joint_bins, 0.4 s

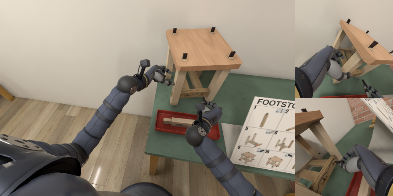R joints 21 18 -55 103 -43 -79 144, 579 -82 108, 84 32 -44, 41 -91 11, 0, tips 15 39 124, 17 55 125, 7 45 63, -10 42 56, -22 42 51. L joints 13 18 -13 115 26 -51 72, 589 105 200, 40 -82 -42, -90 -43 0, 37, tips 15 -11 125, 15 -82 125, 6 -43 74, -10 -40 66, -21 -39 59. Torso joints 664. Base. Head 22 51. Camera 120 28 630, 58 23 -78, 37 -93 0

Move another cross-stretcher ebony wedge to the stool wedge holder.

155 134 126 167 156 90 43 1 128 128 128 128 128 128 128 128 128 128 128 128 128 128 128 161 146 141 118 168 86 137 98 128 128 128 128 128 128 128 128 128 128 128 128 128 128 128 128 128 128 128 128 128
